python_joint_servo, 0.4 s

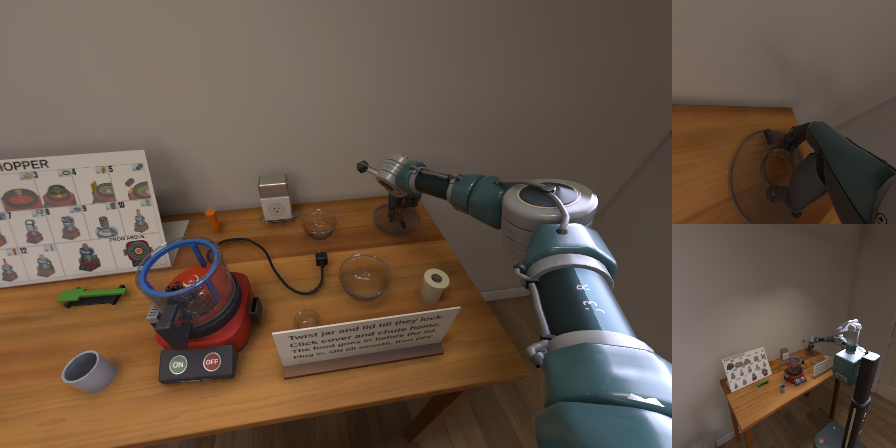R joints 89 33 -109 57 61 -64 83, 737 -297 35, 0 0 -100, 70 -71 0, 54, tips 14 12 125, 25 80 126, 8 81 125, -9 41 58, -21 40 53. Torso joints 686. Base. Camera 138 -16 555, 74 -11 -67, -15 -99 0
arm.servo_j([1.562, 0.568, -1.897, 0.993, 1.071, -1.121, 1.450])
arm.gripper.move(0.054)
arm.move_thumb(0.014, 0.012, 0.125)
arm.move_index(0.025, 0.080, 0.126)
arm.move_middle(0.008, 0.081, 0.125)
arm.move_ring(-0.009, 0.041, 0.058)
arm.move_little(-0.021, 0.040, 0.053)
torso.move(0.686)
base.move(0.000, 0.000, 0.000)

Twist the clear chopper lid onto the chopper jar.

arm.servo_j([1.687, 0.627, -1.877, 1.149, 1.100, -1.212, 1.396])
arm.gripper.move(0.039)
arm.move_thumb(0.021, 0.071, 0.100)
arm.move_index(0.021, 0.047, 0.116)
arm.move_middle(0.006, 0.050, 0.115)
arm.move_ring(-0.010, 0.042, 0.056)
arm.move_little(-0.021, 0.041, 0.051)
torso.move(0.688)
